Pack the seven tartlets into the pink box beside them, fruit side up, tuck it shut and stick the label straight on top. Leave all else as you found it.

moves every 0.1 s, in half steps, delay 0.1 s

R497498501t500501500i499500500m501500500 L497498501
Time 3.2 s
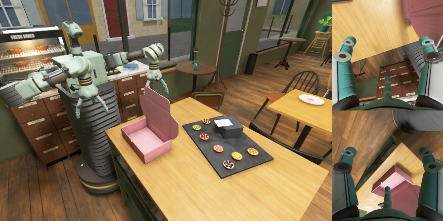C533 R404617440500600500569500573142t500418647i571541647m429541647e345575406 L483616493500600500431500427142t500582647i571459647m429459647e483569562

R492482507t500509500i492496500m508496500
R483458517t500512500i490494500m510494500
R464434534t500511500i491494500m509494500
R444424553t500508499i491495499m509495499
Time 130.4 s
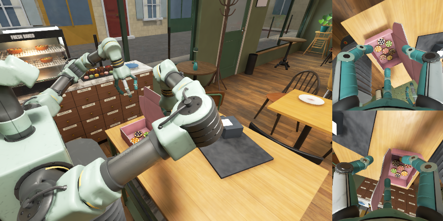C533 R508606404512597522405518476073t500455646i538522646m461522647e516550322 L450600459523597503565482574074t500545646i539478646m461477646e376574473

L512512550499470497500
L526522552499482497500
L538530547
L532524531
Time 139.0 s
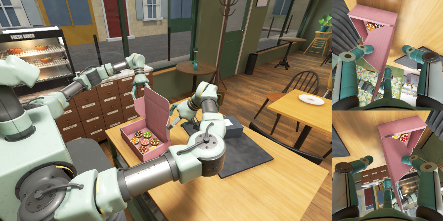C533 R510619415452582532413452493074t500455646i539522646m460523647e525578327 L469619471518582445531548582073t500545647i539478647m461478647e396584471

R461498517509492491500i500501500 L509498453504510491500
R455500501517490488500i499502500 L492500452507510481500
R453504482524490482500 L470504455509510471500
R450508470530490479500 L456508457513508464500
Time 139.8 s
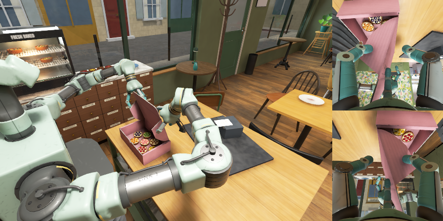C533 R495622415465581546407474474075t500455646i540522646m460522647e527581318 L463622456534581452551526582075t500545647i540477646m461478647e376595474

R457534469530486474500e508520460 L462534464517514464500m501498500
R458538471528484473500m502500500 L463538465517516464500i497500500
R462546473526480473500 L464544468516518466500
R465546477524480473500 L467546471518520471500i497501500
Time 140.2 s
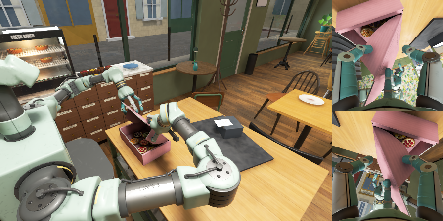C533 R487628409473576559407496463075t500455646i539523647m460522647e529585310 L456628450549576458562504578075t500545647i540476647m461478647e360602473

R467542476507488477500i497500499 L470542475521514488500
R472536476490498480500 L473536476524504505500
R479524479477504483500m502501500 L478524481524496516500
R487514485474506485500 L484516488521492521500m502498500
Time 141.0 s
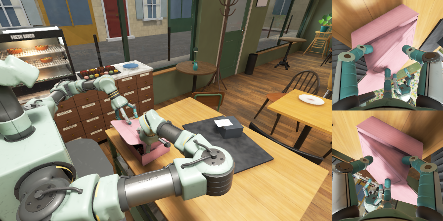C533 R480639403488586550411513457073t500455646i537523646m461523647e527580318 L448639445545586474567487573075t500545647i538477647m460477647e355602472

R491504491476508486500i502499500 L491504491522492519500
R493504492481508489500 L492502494517494515500i502500500m504500500
R494502493483506490500 L494502493516494514500
R492504494481506489500m500499500 L495504491517492517500
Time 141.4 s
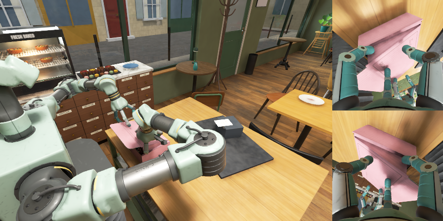C533 R479640402497592539410514459073t500455646i538522646m462523647e525575325 L447640444536592486565486575073t500545647i536478646m461477647e360600473

R490506493475510484500m500500501e466458563 L494508489521490521500
R488510492469512481500m499500500e456454574 L493510488527490524500
R489508495470512479500 L492508489529488523500
R491508496474510481500 L494506490526490521500
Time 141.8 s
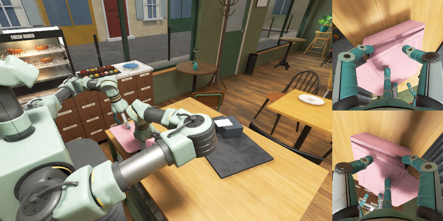C533 R478641401507597525409516462074t500455646i539522646m461522647e519568336 L445641443526597499562484577073t500545647i538478646m462477647e368597474

R494504495484506488500 L495504491517492515500
R496500494492504494500 Lm501500499
hold
R499498497 Lm499500500
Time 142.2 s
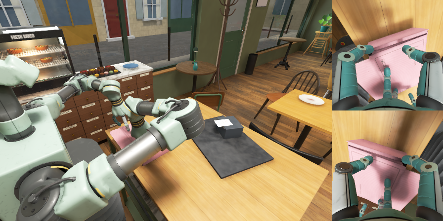C533 R477643400516598512409520464074t500455646i539522646m461522647e513564344 L444643443516598512560481578073t500545647i538478646m463477647e377594474

Rm501500500
hold
Lm498500500
R499496497t500496500i504503500m496503500 Lt500504500i504498500m494498500
R497482492t500487500i511507500m487508500 Lt500512500i511493500m485493500
R492468489t500480500i517510500m478513499 Lt500520500i518489500m480489500
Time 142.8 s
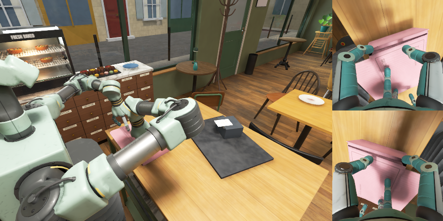C533 R477643400517598512409520464075t500454646i539522646m461523646e513564344 L444643443515598512560481578074t500546647i539478646m461478646e377594474

R475456488m484509499 Lt500516500i515491500m479488499
R457458493499502502500t500491500i509505500m492504500 Lm483489499
R447464499502512510500m499500500 Lm489492498
R451474506504522520500
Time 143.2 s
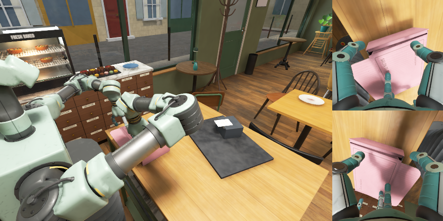C533 R473637399516598512409520465114t500435646i555532647m442533646e511560344 L444643443515598512560481578116t500565647i555468647m440466646e377594474

R461484508505530527500 Lm499498499
R470488508506534529500 Lm502500500
R476490504508534530500 Lm504501501
R479490501508534530500 Lm505502501
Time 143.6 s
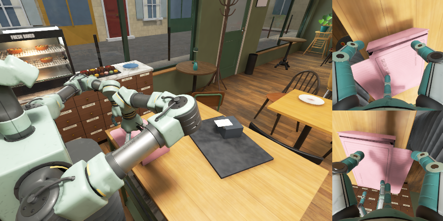C533 R464633400505599512402507481115t500435647i557533647m443533646e512563345 L444643443515598512560481578121t500565647i556467646m436462645e378594474

R483492499506534529500 Lm506503502
R487492499506534529500 Lm506504502
R489492499506534529500 Lm506504502
R490492498508534530500 L499498497502500501500m506504501
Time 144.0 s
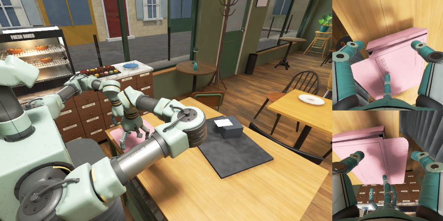C533 R461632401489598517401489503115t500435647i557533647m443533646e516571342 L444643443516598512560481578118t500565647i556467646m439464646e377594474

R490494498508534530500 Lm506504501
R490494498506534529500 Lm506503501
R492494498506532529500
R492494498506532529500
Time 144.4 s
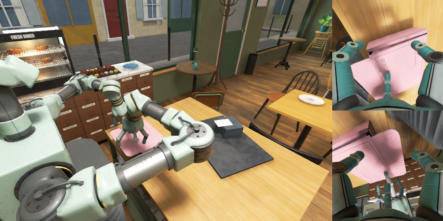C533 R458631402474593526409468525115t500435647i557533647m443533646e522582335 L444643443515598512560481578115t500565647i556467646m443467647e378593474

R497496496509534528500 Lm504502500
R497498496507534528500
R500500496506534529500 Lm503501500
R497498496506534529500
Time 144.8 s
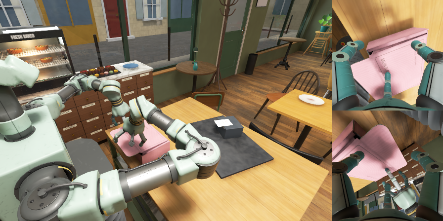C533 R458630402466587535421453540115t500435647i557533647m443533646e524589330 L444643443515598512560481578113t500565647i556467646m445469647e378593474

R493496497508534530500
R487492499507534528500 Lm501500500
R480490500507532528500 Lm500499500
R473486501506528525500e488578501
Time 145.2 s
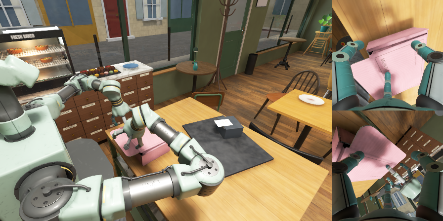C533 R456630402459578547442438553115t500435647i557533647m443533646e526599324 L444643443515598512560481578113t500565647i556467646m445469647e378593474

R458488505506522520500e470608530 L505490503m499499500
R443490509503514512500e450616565 L515478509m499498500
R446500508e448596564 L534472518m498499500
R465514504e457574540 L555474524
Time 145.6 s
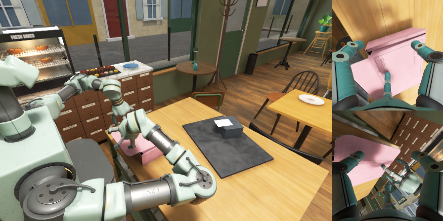C533 R450628403457571555459430558115t500435647i557533647m443533646e522615328 L445641443515598512560481578113t500565647i556467646m445468647e378593474

R484524497e473556510 L580484513502504496500
R494524493e481544498 L603492493505508494500
R497514492e489528495 L618496480510514487500
R498506495t500499500 L623496478514520480500
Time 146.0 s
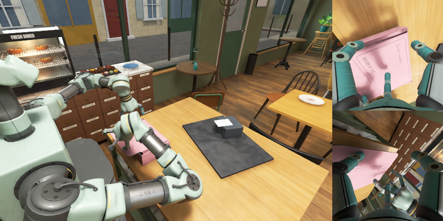C533 R445631404457571556459430558115t500435647i557533647m443533646e516626333 L458638446517598513561480576114t500565647i556467646m444467647e388591473

Rt500498500 L619496481516526475500
L612496482517528473500
L610502481516526475500
Rt500498500 L612512478514520480500
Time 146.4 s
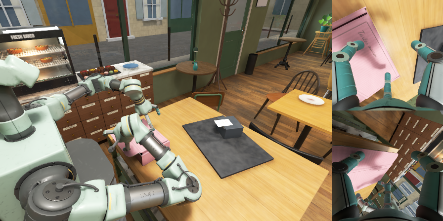C533 R445632404457571556460430558115t500435647i557533647m443533646e515628333 L481638443532593518568464564114t500565647i556467646m444467647e403592469

R497512496t500498500e494520493 L602530475509514486500
R497532496e487540485 L582546477
R499550497 L545552479502502496500
R501556498 L509540480
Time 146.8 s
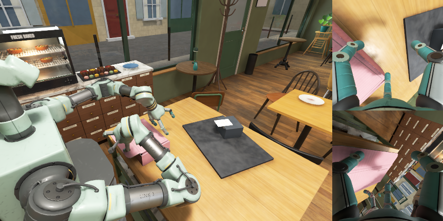C533 R445634404457571556459430558115t500435647i557533647m443533646e514631333 L500643439542589520571455554114t500565647i556467646m444467647e415597463

R497552496 L488524483
R491548496t500496499
R489538495t500494499 L491504496
R493528497t500493499
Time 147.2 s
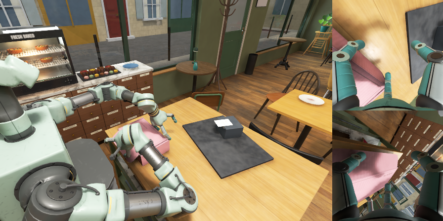C533 R445644403457571556459430559113t500438647i557533647m443533646e512638328 L502648437543588521570453554113t500565647i556470647m444470647e417601462

R500504500t500492499 Li501497500m499497500
R508474506 Li501496500m499496500
R515452511t500493499
R517440515t500496500 Li500495500m499495499
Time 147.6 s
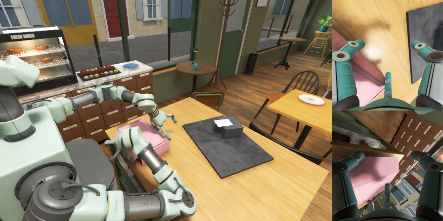C533 R444646403457571555460430559116t500434646i557533647m443533646e511639327 L502649437543588521570453554113t500565647i557469647m444470647e417601462

R526442521 Li500495499
R536450528t500502501 Lm499494499
R545466532t500504501 Li500494499m499493499
R546478535t500505501 Lm499492499
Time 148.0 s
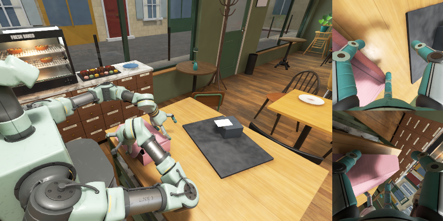C533 R448637406457571555461430560119t500428646i557533647m443533646e513633331 L502649437543588521570453554113t500565647i557470647m444471647e417601462

R545486532t500506501 Li500493499m498492498
R539492529t500506500 Lm498492498
R529494523t500506500
R516496512
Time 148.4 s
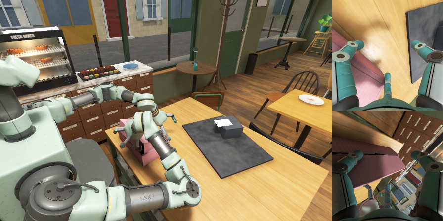C533 R455634411457571555460430559116t500433647i557533647m443533646e515630331 L502649437543588520570453554115t500565647i557467647m444467646e417601462

hold
hold
R503496504502498496500 Lm498495500
R497502505493494488500t500502501 Li501496499
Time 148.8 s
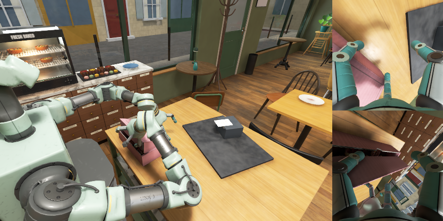C533 R457634413457571555460430559115t500435646i557533647m443533646e515629331 L502649437543588520570453554115t500565647i556467647m444467646e417601462

R491508509482490476500
R489512510475488468500
R486514511471488467500 Lm498496499
R486516511471490469500t500499500 Li501497499
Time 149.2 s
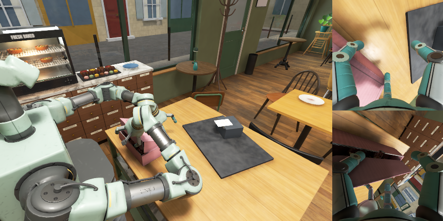C533 R456636413464581547451441564114t500436647i557533647m443533646e515622338 L502649437543588520570453554115t500565647i556467646m444466647e416601462

R485516508470492470500
R488516507473494474500
R489516504474498479500t500499500m504498502
R488514503476504484500m506498502
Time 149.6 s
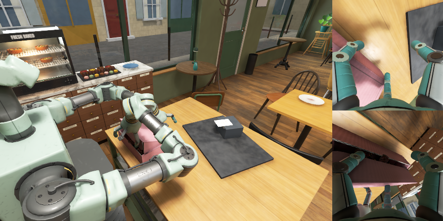C533 R454640414478593530440463571117t500436647i557533647m439534645e512609350 L502649437543588520570453554115t500565647i556467646m444467647e416601462

R485514499476510489500 Lm497496499
R479510497478518494500m507497503
R477506492481524498500m507497503 Li502496500
R482502491488518501500m508497502
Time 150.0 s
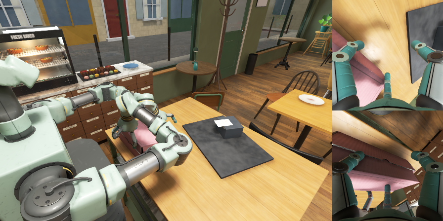C533 R452642414487597520443476579117t500434647i557533647m440534646e508604356 L502649437543588520570453554115t500565647i556467646m443466647e417601462

Rm507497501 Lm499498499
R496500494497502501500m507496501 Li501500500m500499500
Li499502500m501500500
Lm501501500
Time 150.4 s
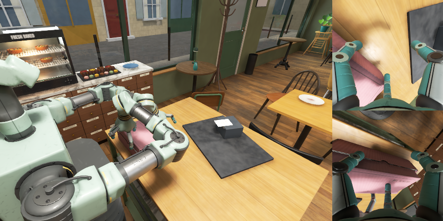C533 R449643413488598516450480584115t500435647i557533647m443534647e506603359 L501649437543588520570454554119t500565647i558464646m441465646e416601462

Rm506495501 Li499503500
R498512495 Lm501501501
R496526494m506495500 Lm501502501
R494536493m505495500
R494534493
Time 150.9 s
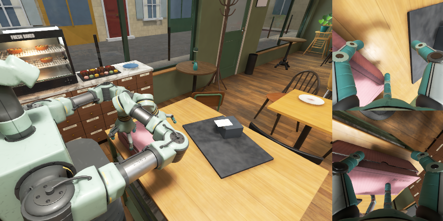C533 R449646413488598516450480584113t500435647i557533647m445532647e506606358 L501649437543588520570454554116t500565647i557467646m442466647e416601462

R496522494
hold
Rm502498501
hold
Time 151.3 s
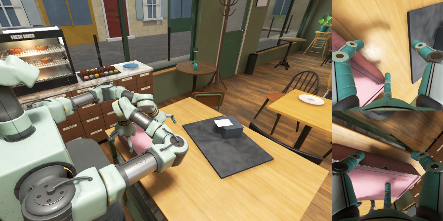C533 R448649412489598517450480584113t500435647i557533647m445532646e506608358 L501649437543588520570454554116t500565647i557467646m443467647e416601462

Rm501498501
R499500497t500504500i497498500m506496501
R489480490t500512500i490494500m511493501
R476454480i490494500m511493500
R453430463t500509500i490494500m510494500
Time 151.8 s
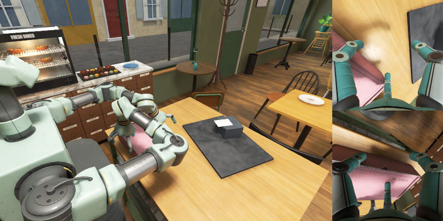C533 R447646411488598516450480584095t500444647i549528647m453527647e506606359 L501649437542588520570454554116t500565647i557467646m443467647e417601462

R434420447t500505500i490494500m510495500
R428422442i490494500m510494500e467476537
R434428447t500505500i490494500m510494500e465492537
R459452465t500507500i489494500m511494500e469504528
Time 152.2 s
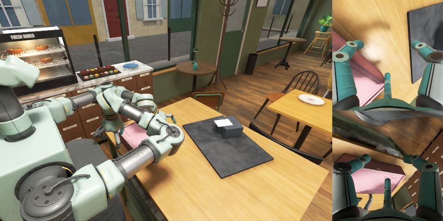C533 R435632402488598516450480584075t500449647i538522647m464521647e500601365 L501649437543588520570454554116t500565647i557467646m443467647e417601462

R482476483t500511500i489494500m511494500e489502510
Rt500512500i489494500m511494500
Rt500512500i489494500m511494500
Rt500513500i489494500m511494500
